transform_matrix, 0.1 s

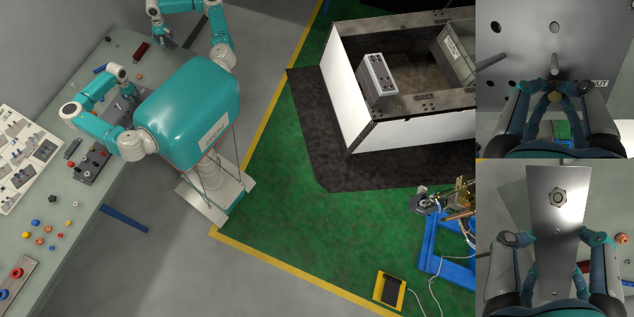R 497 -300 140, -1 0 -100, 72 70 -1, 53, tips 0 -35 123, 34 0 122, 0 31 122, -31 0 122. L 429 43 54, 0 -1 -100, 86 -51 0, 14, tips 0 13 122, 13 0 121, 0 -15 122, -15 0 122. Base. Camera -574 390 1298, 25 -30 -92, -79 -62 -1
right matrix: -0.698 0.716 -0.011 0.497 0.716 0.698 0.001 -0.300 0.008 -0.007 -1.000 0.140; gripper: 0.053; thumb: 0.000 -0.035 0.123; index: 0.034 0.000 0.122; middle: 0.000 0.031 0.122; ring: -0.031 0.000 0.122
left matrix: 0.509 0.861 -0.004 0.429 0.861 -0.509 -0.009 0.043 -0.010 0.001 -1.000 0.054; gripper: 0.014; thumb: 0.000 0.013 0.122; index: 0.013 0.000 0.121; middle: 0.000 -0.015 0.122; ring: -0.015 0.000 0.122
base: 0.000 0.000 0.000

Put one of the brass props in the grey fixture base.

right matrix: -0.698 0.716 -0.010 0.497 0.716 0.698 0.001 -0.300 0.008 -0.007 -1.000 0.141; gripper: 0.038; thumb: 0.000 -0.029 0.121; index: 0.028 -0.003 0.121; middle: 0.003 0.029 0.122; ring: -0.030 -0.003 0.122
left matrix: 0.509 0.861 -0.003 0.429 0.861 -0.509 -0.010 0.044 -0.010 0.002 -1.000 0.050; gripper: 0.000; thumb: 0.000 0.002 0.116; index: -0.001 0.000 0.114; middle: -0.001 0.004 0.111; ring: 0.003 0.000 0.112
